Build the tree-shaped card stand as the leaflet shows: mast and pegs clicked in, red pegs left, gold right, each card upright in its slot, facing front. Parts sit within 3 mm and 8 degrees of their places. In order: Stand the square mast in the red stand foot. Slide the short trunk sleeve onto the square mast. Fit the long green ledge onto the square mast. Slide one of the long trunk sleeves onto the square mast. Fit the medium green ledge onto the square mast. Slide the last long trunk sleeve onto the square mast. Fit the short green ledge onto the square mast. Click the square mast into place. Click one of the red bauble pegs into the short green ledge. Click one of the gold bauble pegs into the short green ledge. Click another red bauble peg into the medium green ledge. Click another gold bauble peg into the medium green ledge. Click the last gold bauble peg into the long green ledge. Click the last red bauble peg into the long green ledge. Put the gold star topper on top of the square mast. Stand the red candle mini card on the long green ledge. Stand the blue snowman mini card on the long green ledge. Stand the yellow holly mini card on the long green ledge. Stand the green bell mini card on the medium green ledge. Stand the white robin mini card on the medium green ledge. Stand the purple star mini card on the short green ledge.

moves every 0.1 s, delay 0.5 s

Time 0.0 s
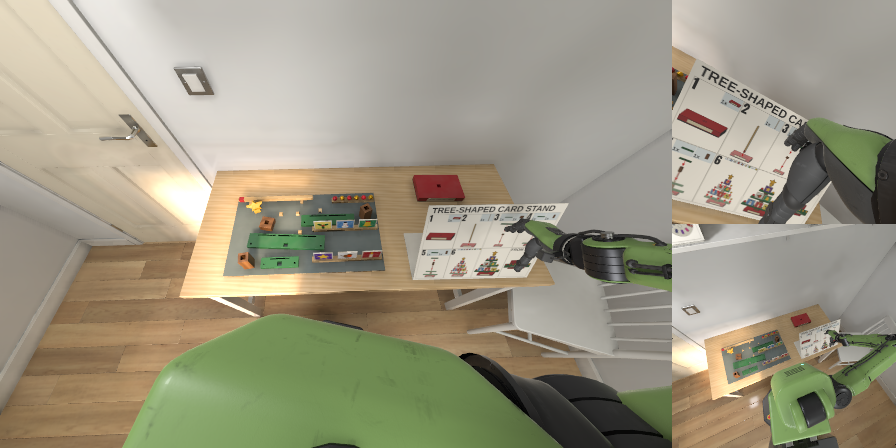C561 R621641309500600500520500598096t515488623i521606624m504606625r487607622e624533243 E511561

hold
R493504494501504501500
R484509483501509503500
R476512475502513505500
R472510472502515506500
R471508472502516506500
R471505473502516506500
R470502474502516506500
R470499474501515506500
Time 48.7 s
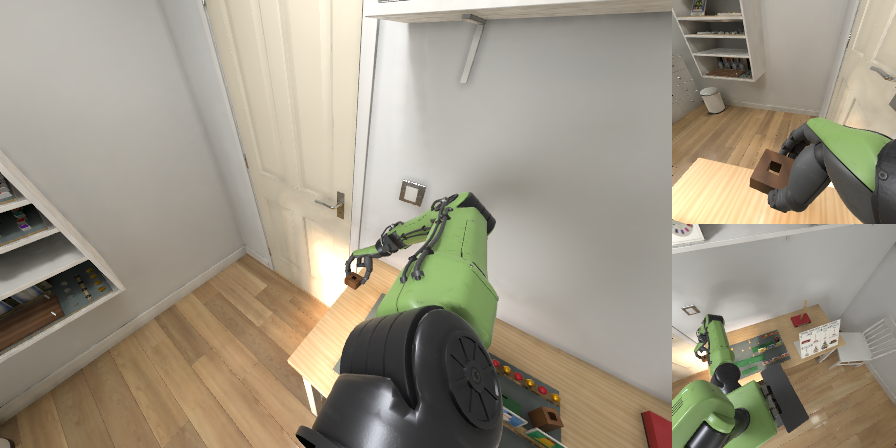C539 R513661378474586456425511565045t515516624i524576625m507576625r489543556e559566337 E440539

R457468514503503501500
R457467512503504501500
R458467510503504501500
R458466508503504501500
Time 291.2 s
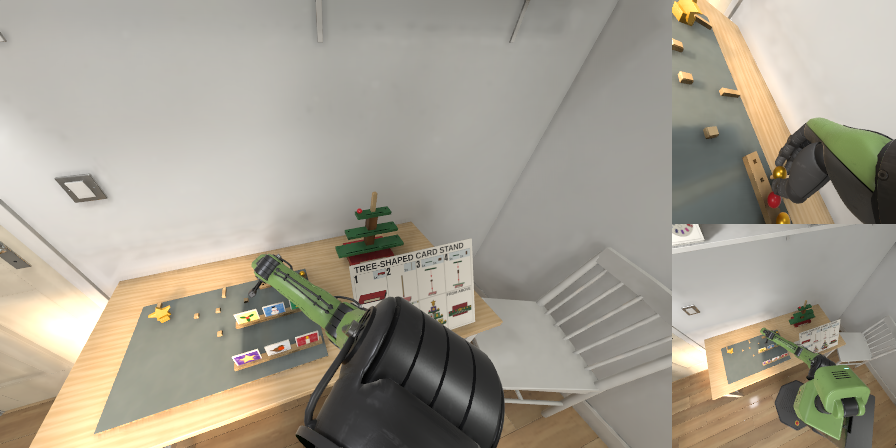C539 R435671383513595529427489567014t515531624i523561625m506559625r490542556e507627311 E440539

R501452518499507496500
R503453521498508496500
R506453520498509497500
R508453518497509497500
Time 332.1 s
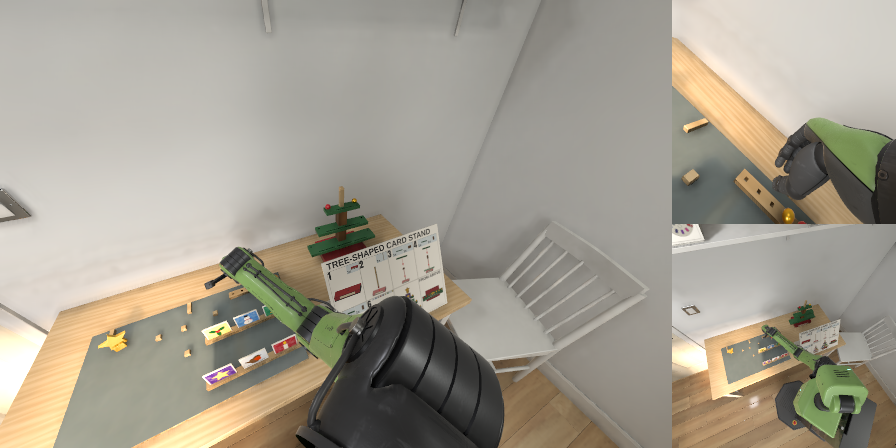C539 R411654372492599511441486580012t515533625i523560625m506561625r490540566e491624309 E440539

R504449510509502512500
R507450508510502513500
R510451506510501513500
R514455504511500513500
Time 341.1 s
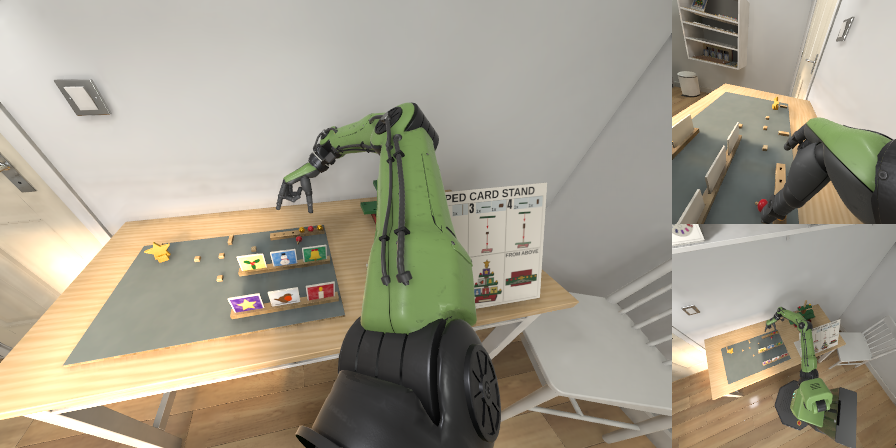C539 R468597389491593465401494509065t515493625i517604625m506543580r490540566e528532346 E440539

hold
hold
hold
hold
hold
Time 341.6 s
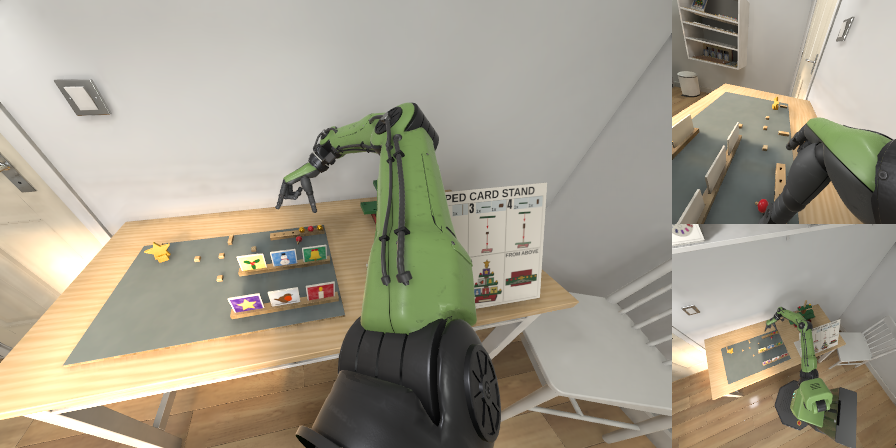C539 R468597389491593465401494509070t515488623i515601625m506544574r490540566e528532346 E440539

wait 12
Rt500507501i500499500
Rt500515501i500490500
Rt500515501i500490500
Rt500513500
Rt500513500i500492499
Rt500514500i500489500
Rt500513500i500488500
Rt500510500i500488500
Rt499500500i500498500
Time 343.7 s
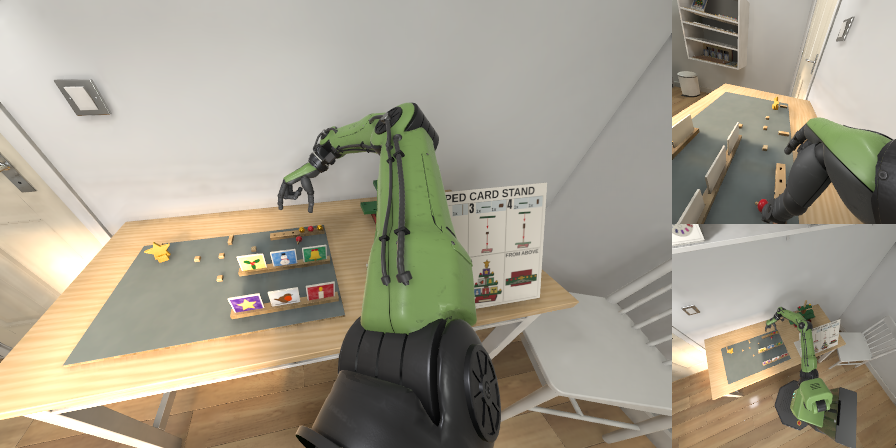C539 R468597389491593465401494509048t515504624i515590626m506544574r490540566e528532346 E440539

Rt500504499i500494499m500500498r500501498
Rt500502500i500496500m500499500r500501500
Rm500500501
Ri500498500m500500501
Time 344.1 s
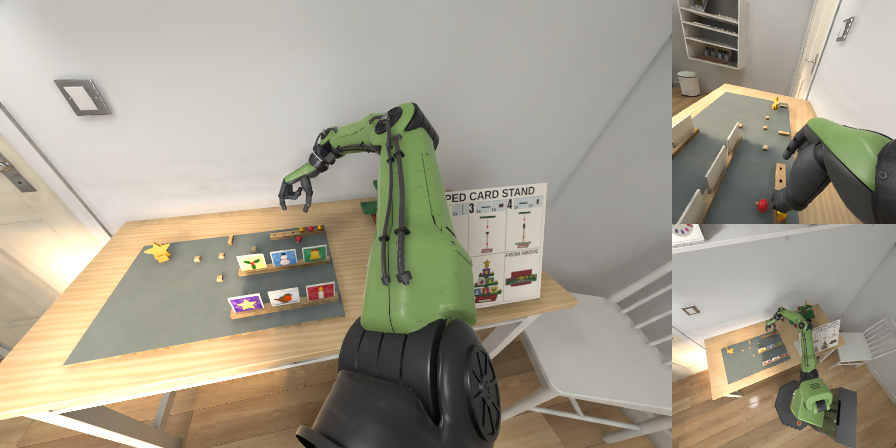C539 R468597389491593465401494509026t515519624i515577626m506544574r490540566e528532346 E440539

hold
Rt500503499i500496499r500499500
Rt500501500i499500500
Rt500504500i500497500r500500499
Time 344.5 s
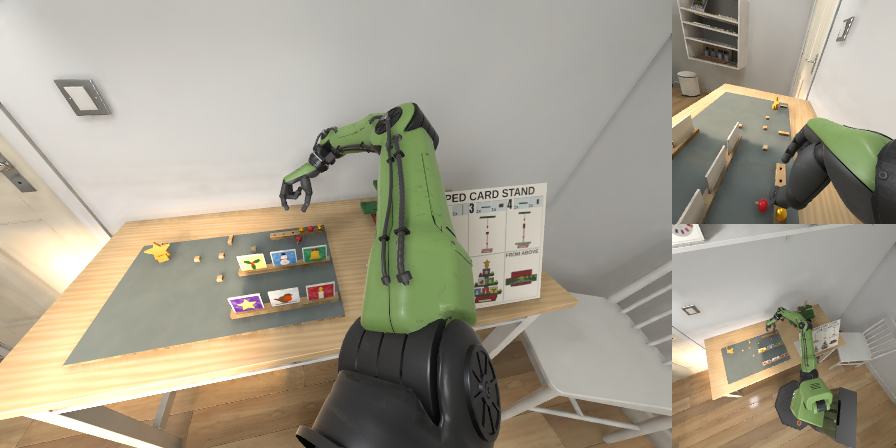C539 R468597389491593465401494509021t515522624i515572625m506543574r490541566e528532346 E440539

Rt501507499i501494499m500500497r500500497
Rt500499500i500501500m500501500r500501500
R500501500m500500501r500500501
R500513500500503499500
R501529501500506497500
R502539500501507496500
R501541498502506497500
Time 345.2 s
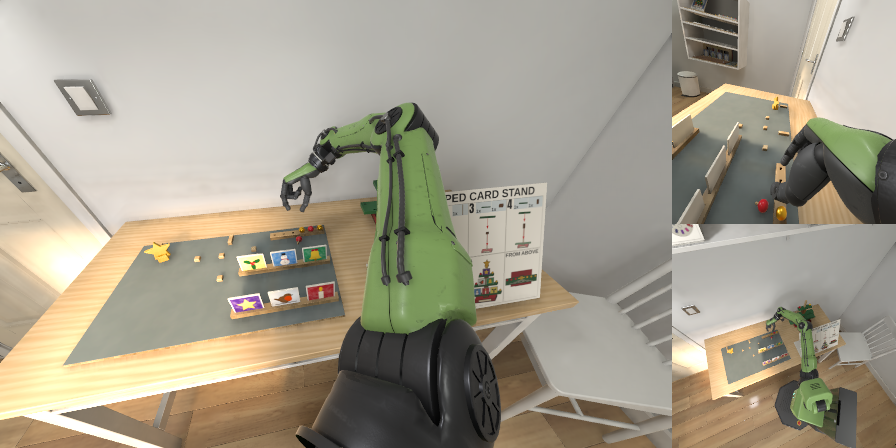C539 R468597389491593465401494509013t516528624i516567624m506543572r490540564e528532346 E440539

R500536495503504498500
R499529493504501498500
R498522494504500499500
R498517496503501499500
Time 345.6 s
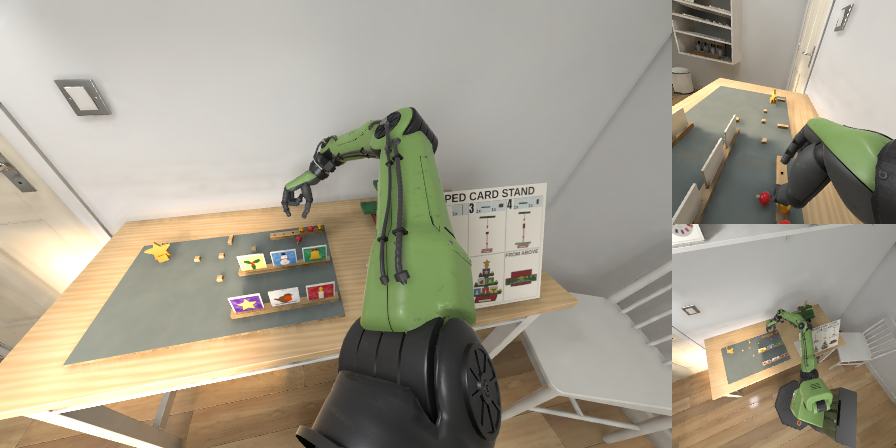C539 R468607389492594466401498516019t515523624i515571625m506543574r490540566e529535346 E440539

R499513497503501499500
R499510497
R500506498
hold
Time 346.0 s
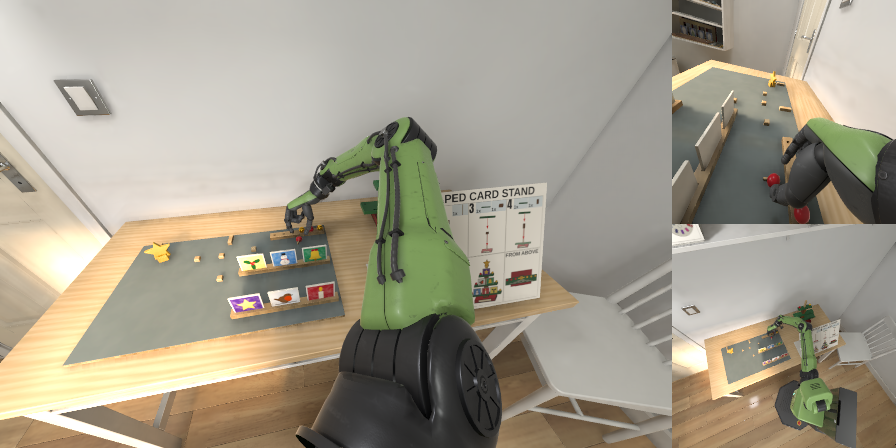C539 R468621386494596471402499519019t515523624i515571625m506543574r490540566e529538347 E440539

hold
R499500500
hold
hold
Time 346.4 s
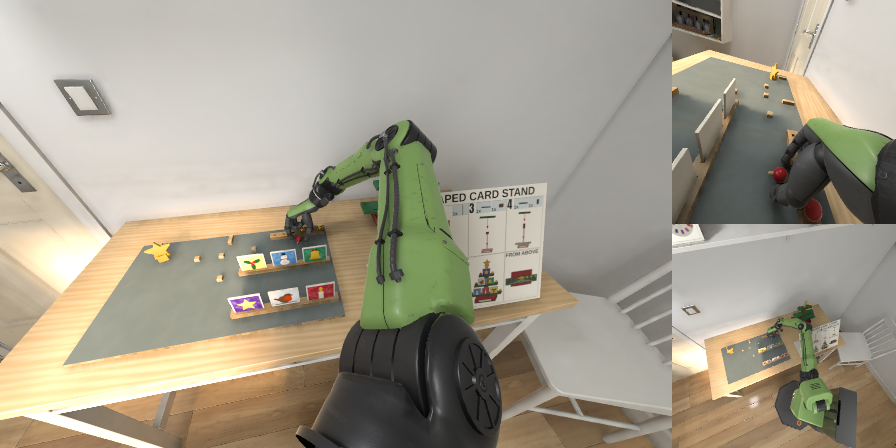C539 R468625385495596474402500520019t515523624i515571625m506543574r490540566e530539347 E440539

Rt500502500i500499500
Rt500505500i500496500
hold
Rt500504500i500496500
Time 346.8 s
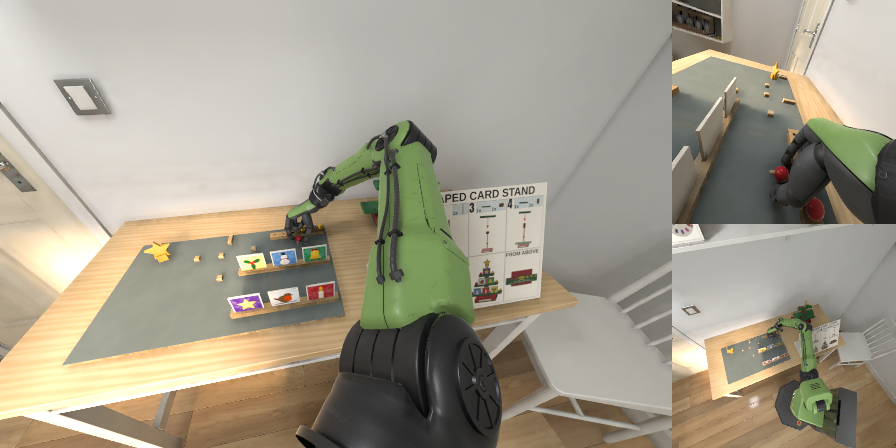C539 R468625385494596474402500520019t515523624i515571625m506543574r490540566e530539347 E440539

Rt500503500i500496500
Rt500503500i500496500
Rt500503500i500496500
Rt500503500i500496500
Rt500504500i500498500
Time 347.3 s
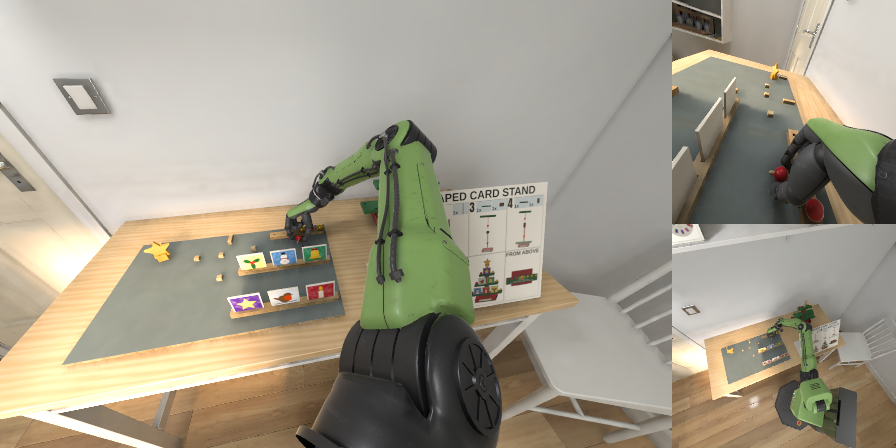C539 R468625385494596474402500520014t515527624i515568625m506543574r490540566e530539347 E440539

Rt500503499i500497499m500500499
Rt500506498i501494498m500500497r500500497
Ri501493498
Rt500507498i501493498m500500497r500500497
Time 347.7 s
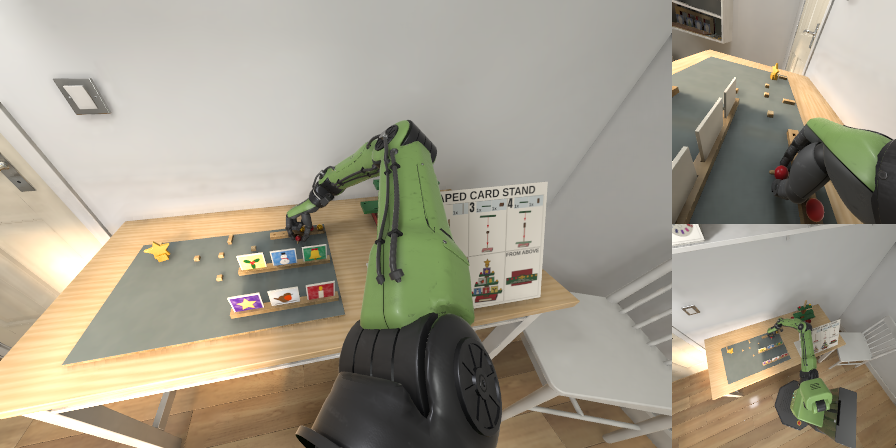C539 R468625385494596474402500520009t515530624i515564625m506543574r490540566e530539347 E440539

Rm500500497r500500497
Rm500500497r500500497
Rm500500497r500500497
R500498500
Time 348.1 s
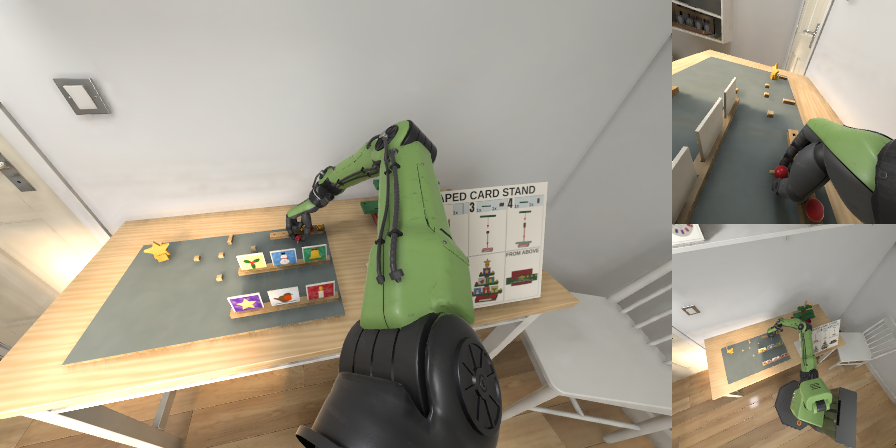C539 R468625385494596474402500520007t515531624i516563625m506543572r490540564e530539347 E440539

R500495500500499500500m500500497r500501498
R500491500499499500500
R500488500498498501500
R500484501497498501500m500501498r500501499
R499478502496498501500
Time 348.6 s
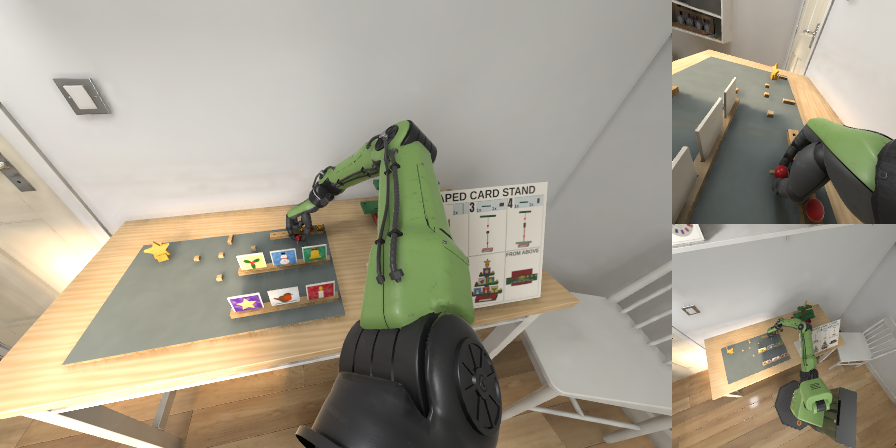C539 R468625385494596474402500520007t515531624i516563625m506544568r490540560e530539347 E440539

R494472503498498501500
R487470505501498500500
R479481508508500499500
R473498510514502499500
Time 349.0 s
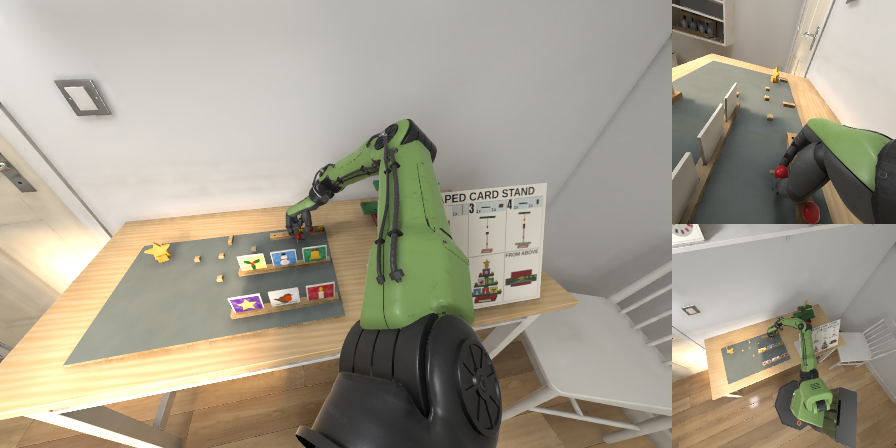C539 R468621385494596472402499518007t515531624i516563625m507544566r490541558e529538347 E440539

R474509511518503499500
R477510512519504500500
R480507512519504502500
R483503511519503502500
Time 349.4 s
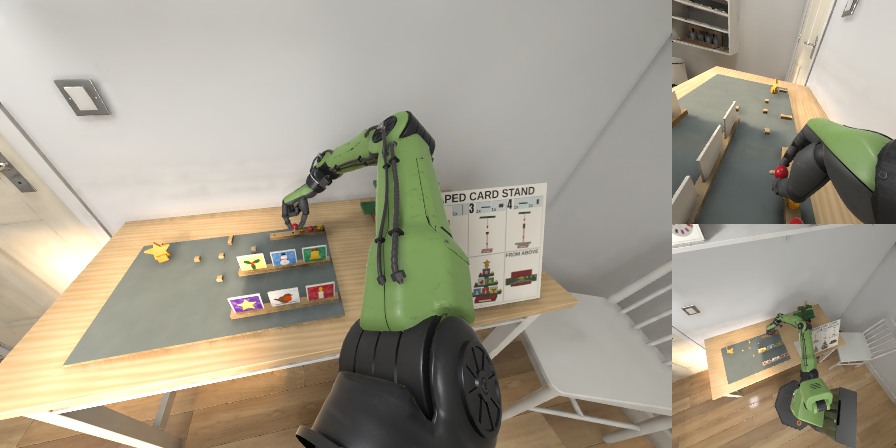C539 R464610388494596471401499515008t515531624i516563625m507545564r490542558e525533346 E440539

R486500511520502502500
R489498509520502503500
R493499506519502503500
R496500502519502501500
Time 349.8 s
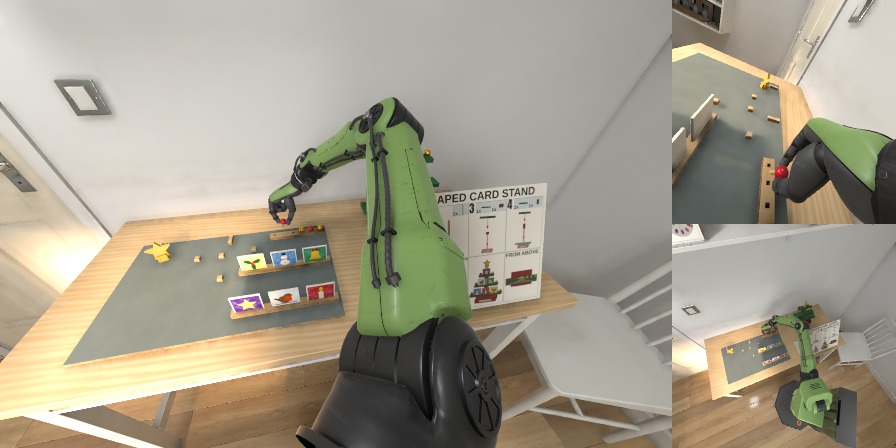C539 R454613393495600497402495519008t515531624i516563625m507545564r490542558e521529346 E440539

R498502498519501500500
R501502494518501499500
R502500492517502498500
R502496492517503498500
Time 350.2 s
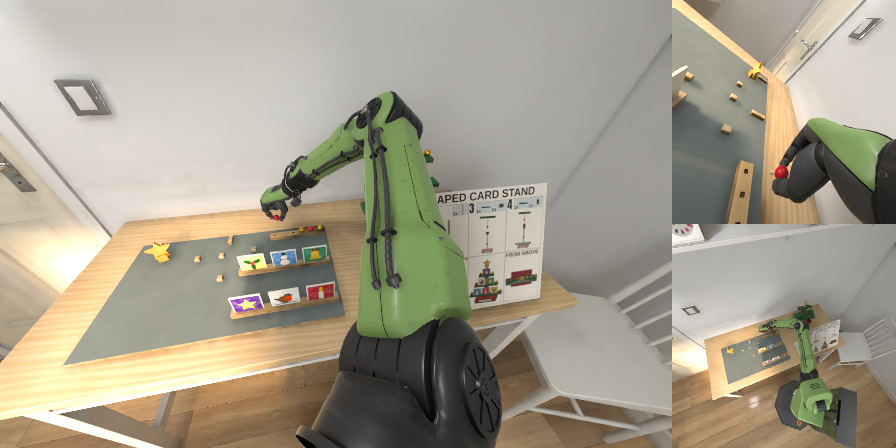C539 R448613399492596526403486520008t515531624i516563625m507545564r490542558e522528345 E440539

R502496495512502498500
R501498498t502507499
hold
hold
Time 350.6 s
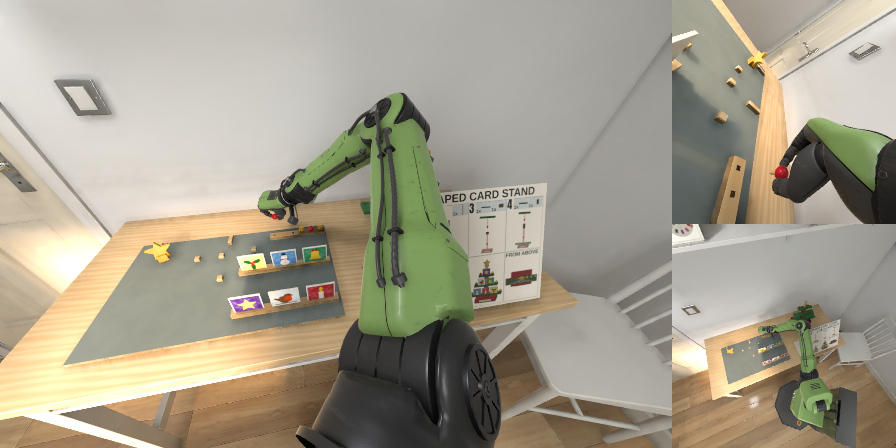C539 R448613399493586551403482518008t515531624i516563625m507545564r490542558e525529345 E440539

R497493498503500501500
R494484496506499501500
R492475493509497501500
R491469491511497501500
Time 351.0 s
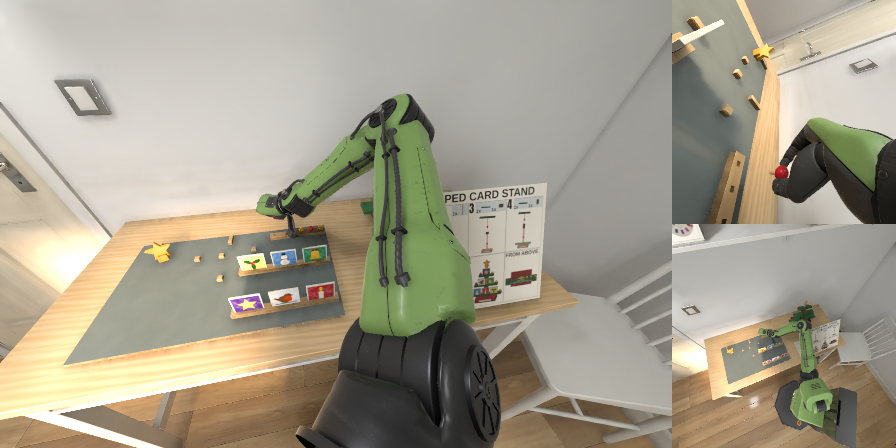C539 R448612397497578562403482517008t516531624i516563625m507545564r490542558e525529345 E440539

R491466490512497502500
R493467490512498501500
R496479494508499501500t500507498
hold
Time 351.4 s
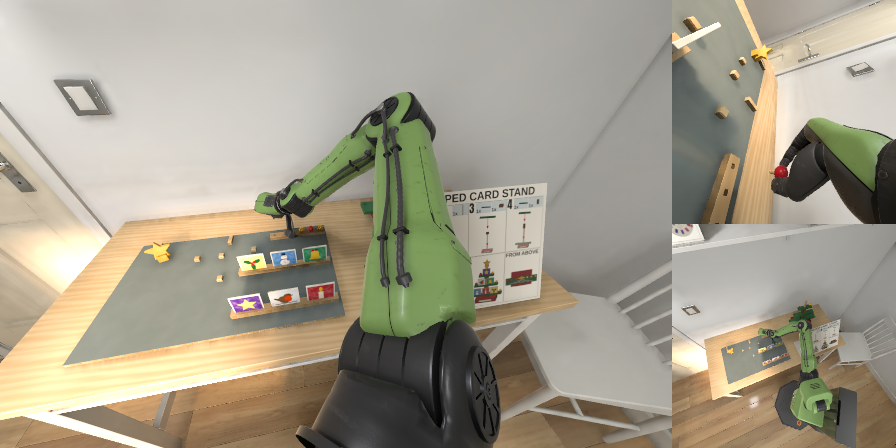C539 R447607396495574567403480515008t516531625i516563625m507545564r490542558e527527344 E440539

R500499500
hold
hold
R500505499e500506500
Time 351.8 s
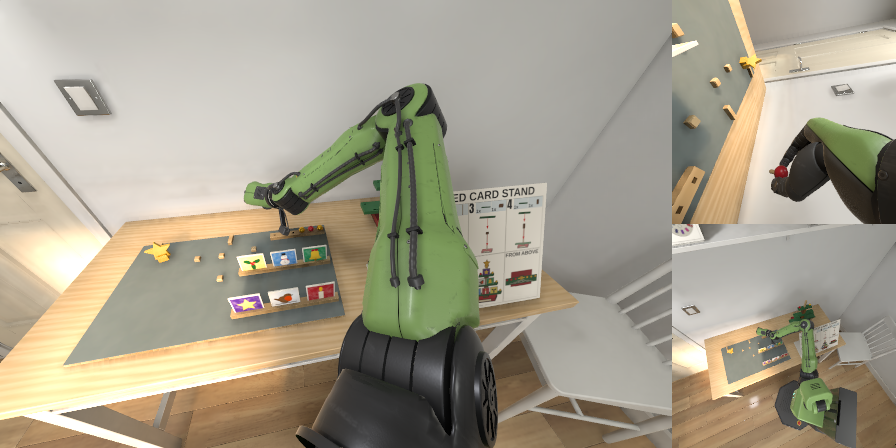C539 R443593393491562578403476508008t516531624i516563625m507545564r490542558e529524343 E440539

R500514500e500514500
R499521501e499519500
R499523501e498521500
R499522500e500522500
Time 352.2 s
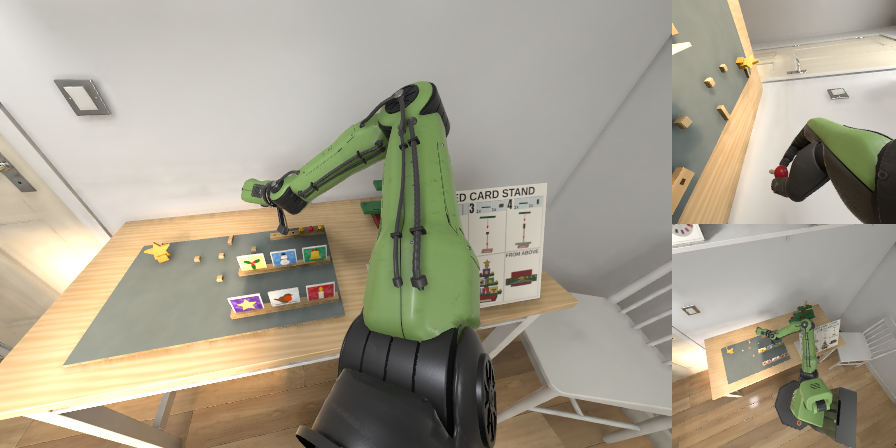C539 R443592393491561579403476508007t516531624i516563625m507545564r490542558e530524343 E440539

R500516499e501517500
hold
hold
Rt499507498
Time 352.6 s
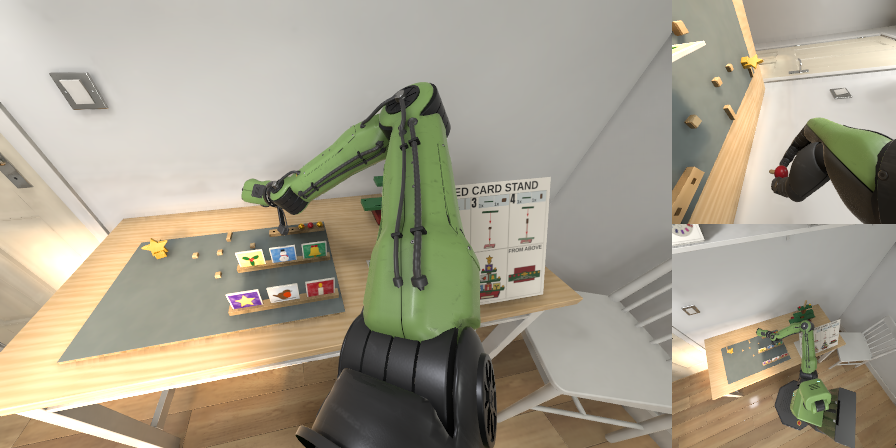C539 R443592393491561579403476508007t516531624i516563625m507545564r490542558e530526343 E440539

hold
hold
R506512492503501496500
R512522485505502492500
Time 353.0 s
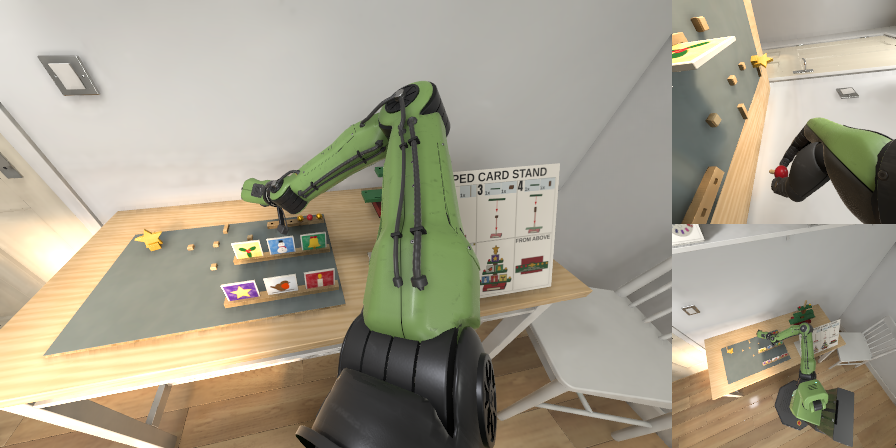C539 R443592393491561579403476508007t516531624i516563625m507545564r490542558e530524343 E440539

R510526488502501492500
R504524495497499494500
R501520500495497496500
R500517501495497497500
